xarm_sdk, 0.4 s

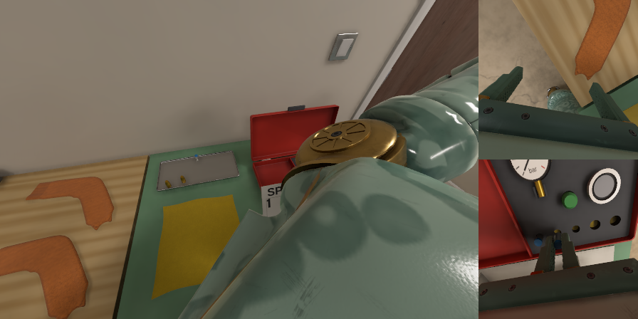R 33 -541 857, -1 1 -100, -70 -71 0, 12. L 455 260 949, 26 0 -97, 0 -100 0, 110. Base. Head -57 48. Camera 114 -66 1359, 36 -56 -74, -84 -54 0
right.set_servo_cartesian([33.4, -540.9, 857.4, 179.9, 0.5, -44.4])
right.set_gripper_position(94)
left.set_servo_cartesian([454.5, 260.1, 949.0, -179.9, -15.0, 0.2])
left.set_gripper_position(850)
base.move(0.0, 0.0, 0.0)
head.move(-57.0, 47.9)

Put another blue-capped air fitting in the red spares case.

right.set_servo_cartesian([33.7, -538.9, 849.5, 179.9, 0.6, -44.4])
right.set_gripper_position(1)
left.set_servo_cartesian([454.5, 260.1, 948.9, -179.9, -15.0, 0.2])
base.move(0.1, -0.1, 0.0)
